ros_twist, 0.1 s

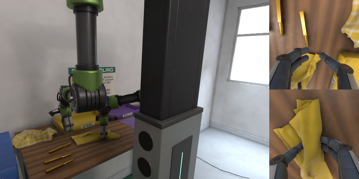R 355 -10 859, 0 0 -100, -88 47 0, 39, tips 0 -33 145, 12 23 147, -12 24 147. L 445 174 918, -9 0 -100, 100 0 -9, 25, tips 0 22 145, 12 -20 147, -12 -20 147. Base. Camera -428 457 1344, 73 -66 -21, -66 -75 4

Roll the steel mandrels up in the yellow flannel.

right_twist: {linear: {x: 0.007, y: 0.008, z: 0.065}, angular: {x: 0.00, y: 0.00, z: 0.00}}
right_gripper: {position: 0.024}
right_thumb: {thumb_x: 0.000, thumb_y: 0.000, thumb_z: 0.000}
right_index: {index_x: 0.000, index_y: 0.000, index_z: 0.000}
right_middle: {middle_x: 0.000, middle_y: 0.000, middle_z: 0.000}
left_twist: {linear: {x: 0.000, y: 0.000, z: 0.000}, angular: {x: 0.00, y: 0.00, z: 0.00}}
left_gripper: {position: 0.067}
left_thumb: {thumb_x: 0.000, thumb_y: 0.079, thumb_z: 0.001}
left_index: {index_x: 0.000, index_y: -0.086, index_z: 0.001}
left_middle: {middle_x: 0.000, middle_y: -0.083, middle_z: 0.000}
cmd_vel: {linear: {x: 0.000, y: 0.000}, angular: {z: 0.00}}
